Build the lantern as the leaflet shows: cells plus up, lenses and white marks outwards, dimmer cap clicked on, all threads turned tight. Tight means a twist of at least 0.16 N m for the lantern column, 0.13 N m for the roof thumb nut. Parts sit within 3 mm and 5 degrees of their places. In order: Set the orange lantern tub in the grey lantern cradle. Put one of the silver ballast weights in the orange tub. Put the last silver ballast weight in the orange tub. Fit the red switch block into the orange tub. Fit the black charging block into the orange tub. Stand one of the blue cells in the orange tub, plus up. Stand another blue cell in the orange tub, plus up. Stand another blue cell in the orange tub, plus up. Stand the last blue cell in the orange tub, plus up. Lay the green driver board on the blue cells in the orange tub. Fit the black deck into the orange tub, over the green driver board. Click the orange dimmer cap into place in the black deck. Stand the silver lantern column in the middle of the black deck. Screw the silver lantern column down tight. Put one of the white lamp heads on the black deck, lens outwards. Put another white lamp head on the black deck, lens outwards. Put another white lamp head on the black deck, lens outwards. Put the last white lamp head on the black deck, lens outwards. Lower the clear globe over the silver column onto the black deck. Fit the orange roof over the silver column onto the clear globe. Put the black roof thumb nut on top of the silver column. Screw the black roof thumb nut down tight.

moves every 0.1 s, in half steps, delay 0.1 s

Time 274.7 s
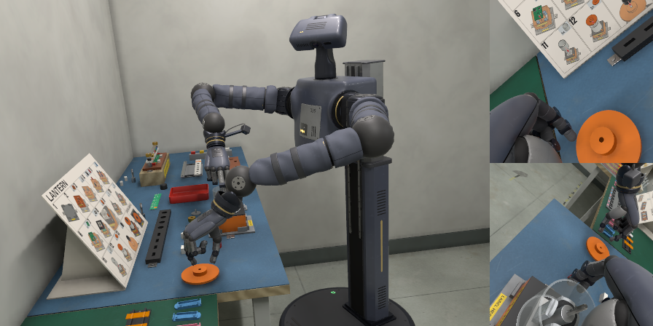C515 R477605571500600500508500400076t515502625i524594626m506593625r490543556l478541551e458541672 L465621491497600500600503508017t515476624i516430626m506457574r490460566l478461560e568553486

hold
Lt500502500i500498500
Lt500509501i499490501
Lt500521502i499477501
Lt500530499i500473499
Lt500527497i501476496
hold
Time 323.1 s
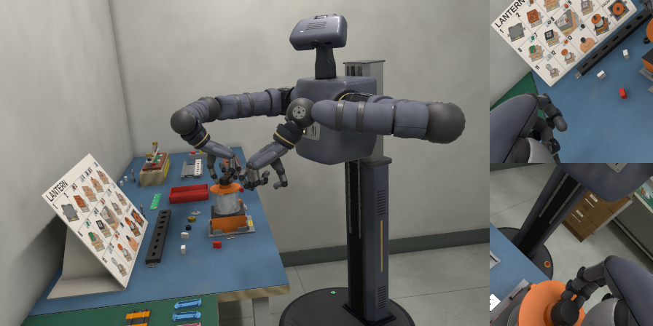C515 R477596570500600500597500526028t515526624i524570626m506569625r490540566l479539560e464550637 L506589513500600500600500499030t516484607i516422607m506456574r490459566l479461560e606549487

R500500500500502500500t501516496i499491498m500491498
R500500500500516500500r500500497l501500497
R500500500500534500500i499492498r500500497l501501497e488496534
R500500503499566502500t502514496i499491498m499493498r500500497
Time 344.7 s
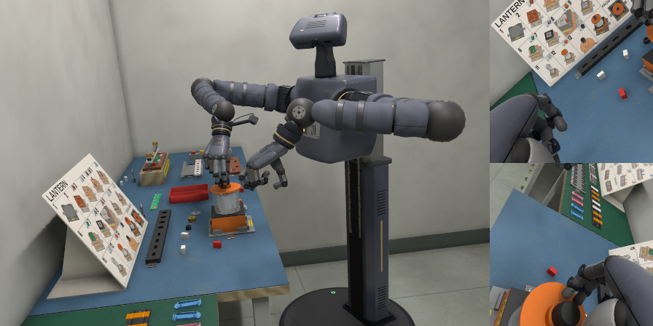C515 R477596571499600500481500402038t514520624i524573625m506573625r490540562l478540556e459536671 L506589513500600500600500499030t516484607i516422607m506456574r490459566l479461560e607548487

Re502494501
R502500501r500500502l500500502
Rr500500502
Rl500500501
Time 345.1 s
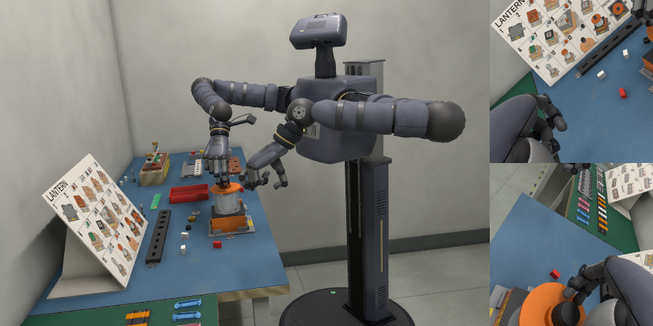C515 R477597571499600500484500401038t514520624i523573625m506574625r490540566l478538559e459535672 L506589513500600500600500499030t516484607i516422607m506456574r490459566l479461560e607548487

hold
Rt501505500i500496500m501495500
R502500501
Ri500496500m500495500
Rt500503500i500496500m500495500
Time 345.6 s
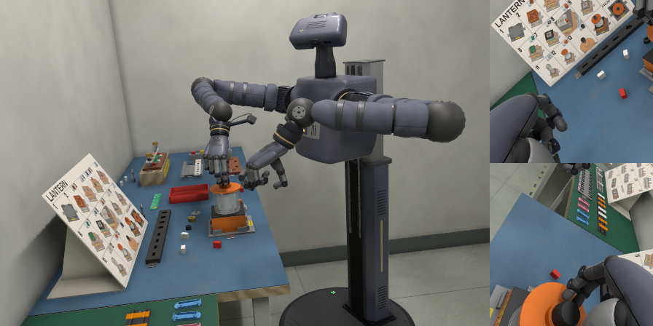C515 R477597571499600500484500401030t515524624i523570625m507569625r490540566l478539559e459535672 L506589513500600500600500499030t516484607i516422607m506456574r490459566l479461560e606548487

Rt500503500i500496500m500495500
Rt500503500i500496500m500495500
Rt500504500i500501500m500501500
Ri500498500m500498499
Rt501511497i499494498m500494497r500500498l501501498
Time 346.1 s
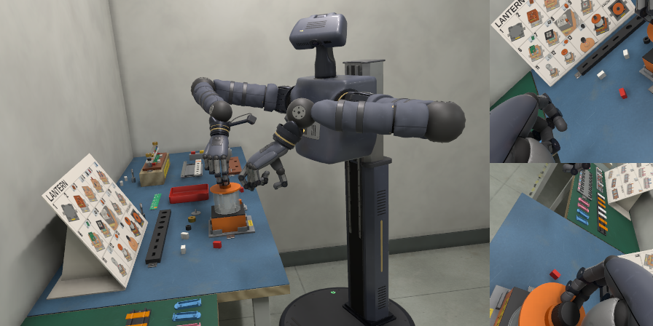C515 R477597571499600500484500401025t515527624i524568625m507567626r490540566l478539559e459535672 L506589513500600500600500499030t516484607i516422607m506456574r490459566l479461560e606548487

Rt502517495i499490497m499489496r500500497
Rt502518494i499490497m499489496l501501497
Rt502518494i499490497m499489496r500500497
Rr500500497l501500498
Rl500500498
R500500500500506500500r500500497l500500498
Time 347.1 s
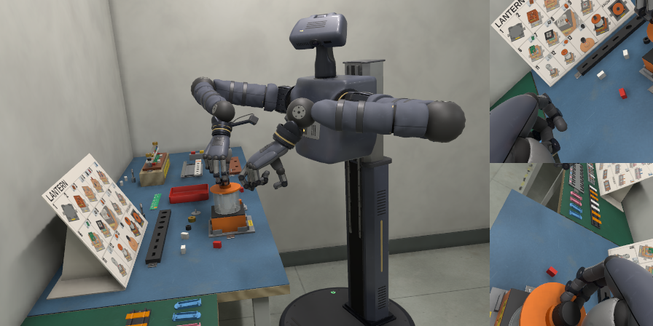C515 R478597571499600500471500404022t513528624i524565625m506565625r490541558l478540553e459535670 L506589513500600500600500499030t516484607i516422607m506456574r490459566l479461560e607548487

R500500503500534500500t506519494r500501498l500501498
R502500501500534500500
R500500500500534500500
R503500500502532501500t508518495r500502499e504484473
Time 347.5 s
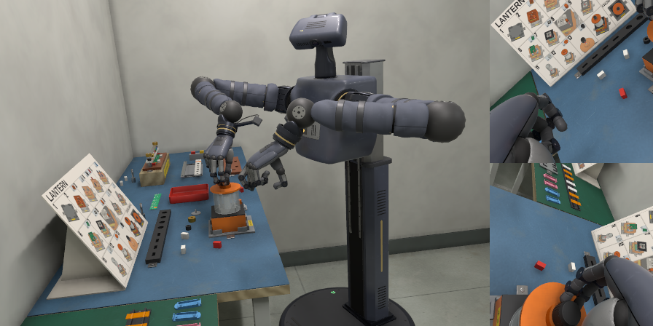C515 R478597571500600500448500415021t512529623i525565625m506565625r490542556l478542551e459534666 L506589513500600500600500499030t516484607i516422607m506456574r490459566l479461560e606548487

R503500500502532501500
R501500498500534500500
R500500500500534500500t510519495m500489496
R500500500500532500500
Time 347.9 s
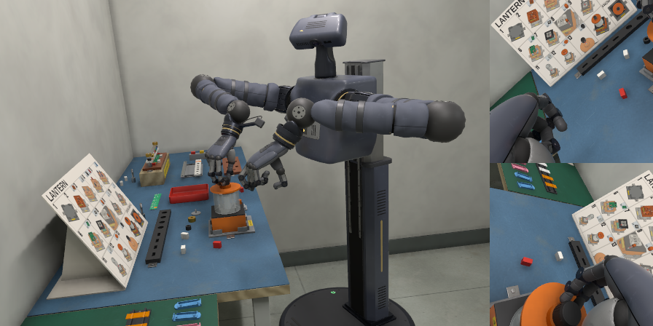C515 R478597571499600500429500430021t511528624i525564624m506565625r490543555l478542551e460532659 L506589513500600500600500499030t516484607i516422607m506456574r490459566l479461560e606548487

R500500500500532500500
R500500500500526500500
Rt511519494i497492498
hold
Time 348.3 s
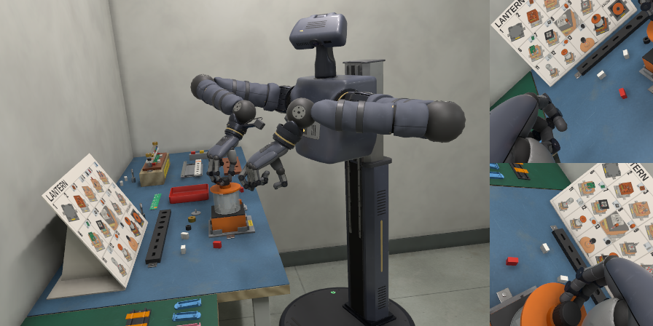C515 R478597571499600500417500445021t511529624i525564624m506565625r490543555l478542551e461532655 L506589513500600500600500499030t516484607i516422607m506456574r490459566l479461560e606548487

R500500500500502500500
Rt512519494
hold
Rt506510498i499496499m500494498
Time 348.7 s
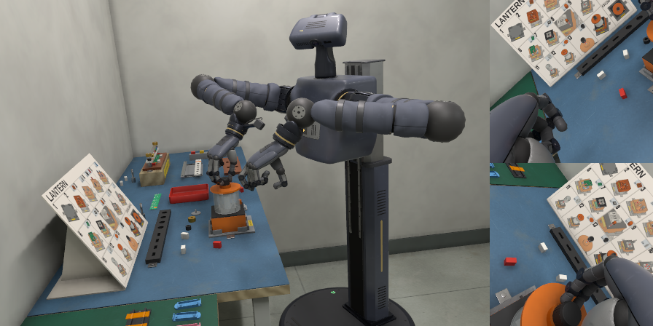C515 R478597571499600500416500445021t512528624i524564625m506565625r490543555l478542551e461532655 L506589513500600500600500499030t516484607i516422607m506456574r490459566l479461560e606548487

R502498501t499500500i501500500m500499500
R502492501t499499500i500502500m500501500
R502480501t499497500i500503500m500502500
R500464503t500497500i499503500m500503500
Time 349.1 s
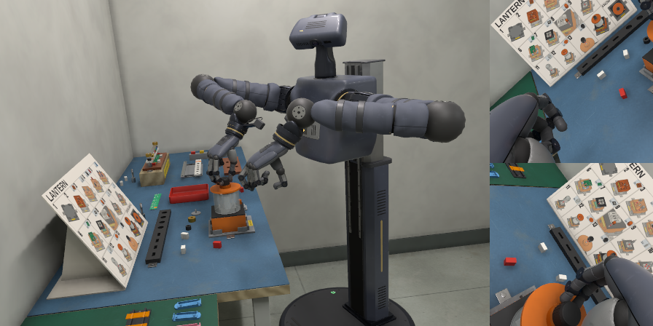C515 R478596571499600500416500445025t512527624i524567625m506567626r490543555l478542551e461531655 L506589513500600500600500499030t516484607i516422607m506456574r490459566l479461560e607548487

R499450504t501492500i500507500m500508499r500499502l500499501e507466514
R491446521500496500500t502485500i500515500m500515499r500498506l501498505
R478448549502492501500t502481500i500519500m500519499r500499504l500499504
R469456573500492500500t502486500r500498506l501498504
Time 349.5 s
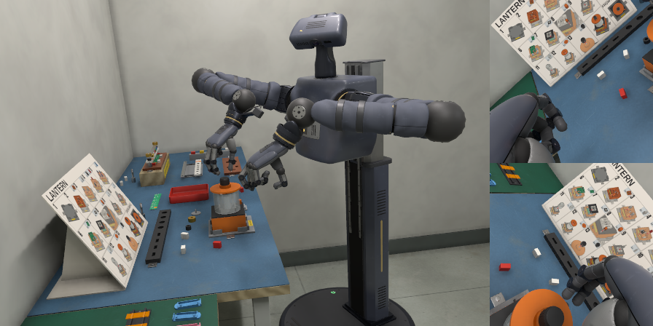C515 R477585574499600500417499444049t513515624i524578625m506579625r490542559l478540554e462525663 L506589513500600500600500499030t516484607i516422607m506456574r490459566l479461560e607548487

R466464583500490500500m500507500r500499505l501499504
R464470585500490500500l501499504
R463474583500490500500e515508611
R466482576501490498500r500500502e520510602
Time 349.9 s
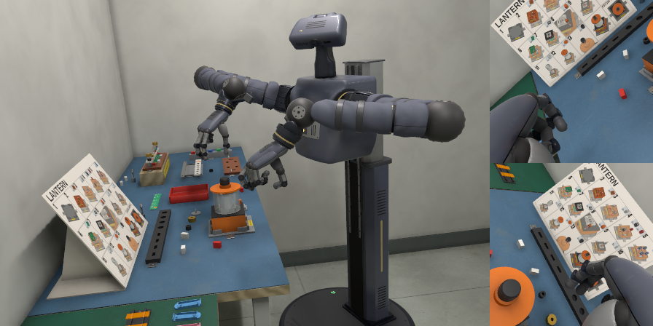C515 R469578592499600500421499438070t515505624i524589625m506590625r490541565l479539558e463526688 L506589513500600500600500499030t516484607i516422607m506456574r490459566l479461560e607548487

R471488567501492498500
R480494546
R491496521
hold
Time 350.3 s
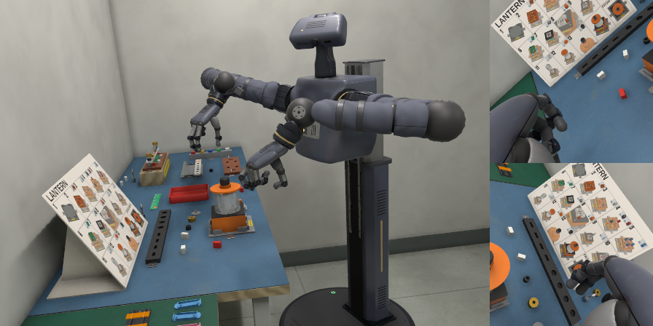C515 R464575605499600500424499435070t515504624i524589625m506590625r490541566l479539559e467529701 L506589513500600500600500499030t516484607i516422607m506456574r490459566l479461560e607548487

hold
hold
hold
hold
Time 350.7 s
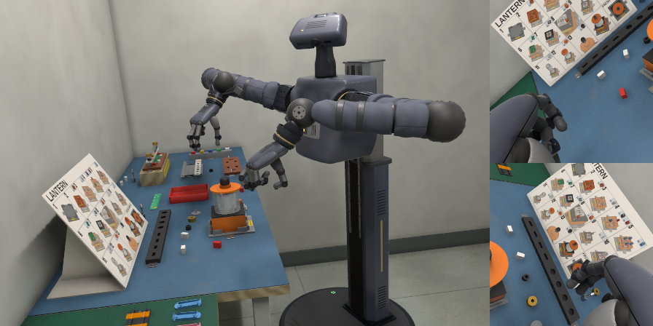C515 R464575604499600500424500435070t515504624i524589625m506590625r490541566l479539559e467529700 L506589513500600500600500499030t516484607i516422607m506456574r490459566l479461560e607548487

hold
hold
hold
R500500500500498500500
hold
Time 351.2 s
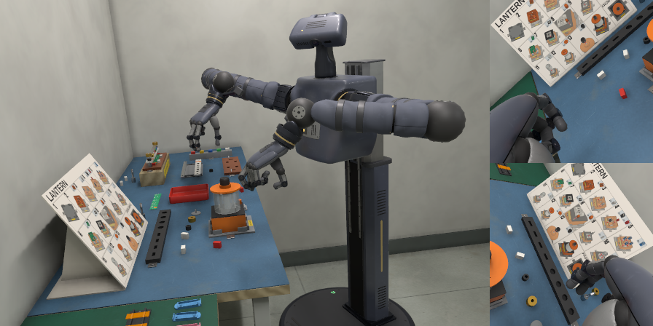C515 R464575604499600500425500434070t515504624i524589625m506590625r490541566l479539559e467529700 L506589513500600500600500499030t516484607i516422607m506456574r490459566l479461560e607548487

hold
hold
hold
hold
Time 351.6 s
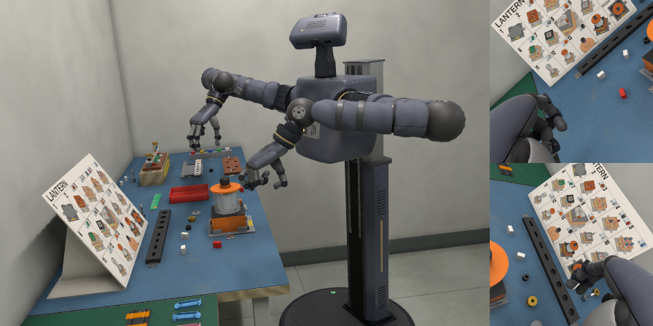C515 R464575604499600500425500434070t515504624i524589625m506590625r490541566l479539559e467529700 L506589513500600500600500499030t516484607i516422607m506456574r490459566l479461560e607548487

hold
hold
hold
hold
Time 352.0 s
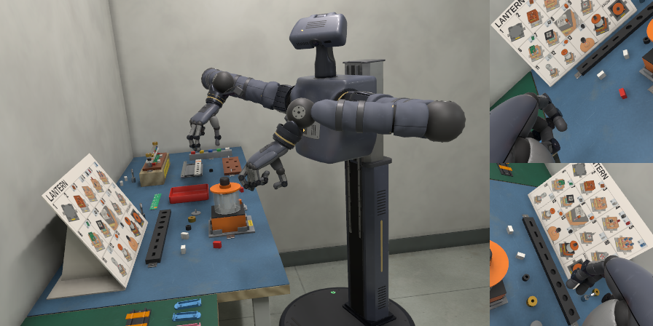C515 R464575604499600500425500434070t515504624i524589625m506590625r490541566l479539559e467529700 L506589513500600500600500499030t516484607i516422607m506456574r490459566l479461560e607548487

done
